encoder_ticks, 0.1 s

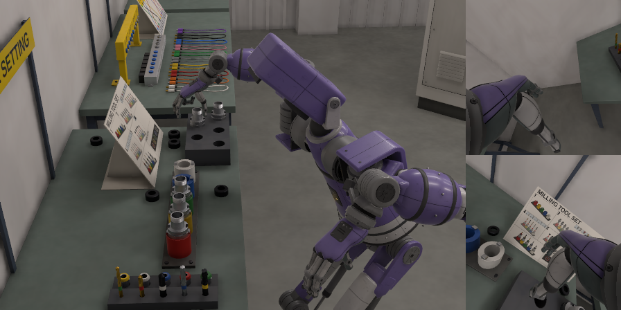R joints 118 127 -82 99 97 -60 -7, 255 -638 214, 0 1 -100, 93 -35 0, 79, tips 14 0 124, 24 94 126, 6 93 125, -10 40 66. L joints 103 117 -47 128 98 -73 27, 334 429 322, 0 0 -100, -99 -17 0, 96, tips 15 12 123, 21 -106 124, 4 -106 125, -13 -107 122. Torso joints 385. Base. Camera 923 1281 1217, -34 -79 -50, -91 40 -1
3394,3491,1116,3179,3152,1365,1965,79,14,0,124,24,94,126,6,93,125,-10,40,66,3222,3384,1515,3501,3161,1212,2350,96,15,12,123,21,-106,124,4,-106,125,-13,-107,122,385,0,0,2048

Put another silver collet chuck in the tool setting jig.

3366,3491,1112,3121,3080,1393,2085,79,15,0,124,24,93,126,6,94,125,-10,40,66,3222,3384,1512,3502,3159,1215,2351,96,15,12,123,21,-106,124,4,-106,125,-13,-107,122,386,0,0,2048
